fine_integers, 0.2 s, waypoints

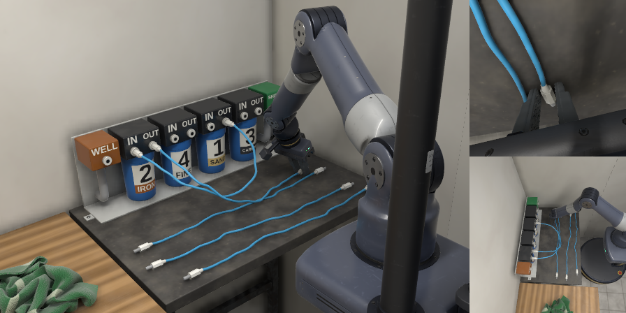R 580 -262 816, 6 -42 -91, 99 15 -1, 22. Base. Camera -456 759 1557, 72 -54 -43, -62 -79 -4
57981,-26196,81569,18113,21207,-4094,2218,0,0,0

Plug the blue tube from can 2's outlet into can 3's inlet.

58001,-26116,81484,18108,21206,-4081,2218,4,-2,0
